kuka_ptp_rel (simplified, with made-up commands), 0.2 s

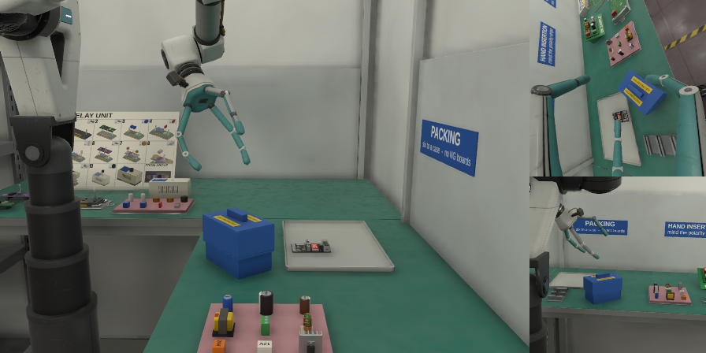R joints 107 13 -117 118 -104 104 156, 436 -133 1029, 43 -58 -69, -41 56 -72, 120, tips 0 -66 199, 57 33 200, -57 33 200. Torso joints 428. Camera 522 -1037 1162, -1 98 -20, 100 1 0

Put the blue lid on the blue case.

END
